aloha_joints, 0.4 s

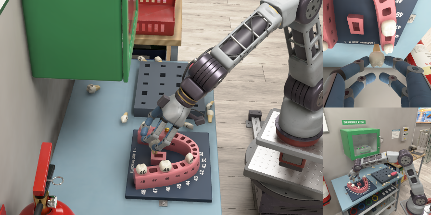R joints 22 20 89 -28 46 -36, 905 -326 146, 31 -49 -82, 87 50 3, 24, tips 18 -20 147, 18 20 147, -18 11 144, -18 -11 144. Torso joints 166. Base. Camera 1925 143 1100, -73 -32 -60, -41 91 3
[0.380, 0.342, 1.547, -0.491, 0.800, -0.625, 0.19, 0.018, -0.020, 0.147, 0.018, 0.020, 0.147, -0.018, 0.011, 0.144, -0.018, -0.011, 0.144, 0.166, 0.000, 0.000, 0.000]

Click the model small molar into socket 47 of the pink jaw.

[0.342, 0.382, 1.570, -0.562, 0.692, -0.622, 0.07, 0.018, -0.013, 0.145, 0.018, 0.009, 0.144, -0.018, 0.011, 0.145, -0.018, -0.011, 0.145, 0.166, 0.000, 0.000, 0.000]
